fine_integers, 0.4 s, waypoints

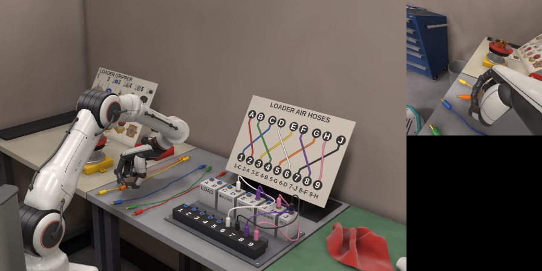R 630 -15 24, -33 18 -93, 49 87 0, 0, tips 23 57 154, 29 72 157, 9 64 88, -14 62 79, -32 60 71. Base. Camera -938 -658 890, 91 21 -36, 23 -97 2
63022,-1520,2396,-7018,-26782,-1349,0,2275,5736,15433,2937,7195,15716,912,6439,8780,-1441,6173,7851,-3164,6009,7131,0,0,0

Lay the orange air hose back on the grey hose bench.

62643,-1123,1667,-7017,-26782,-1348,0,2560,6939,14831,2911,5977,14950,913,6374,8868,-1475,6187,7857,-3064,5909,7231,0,-2,1
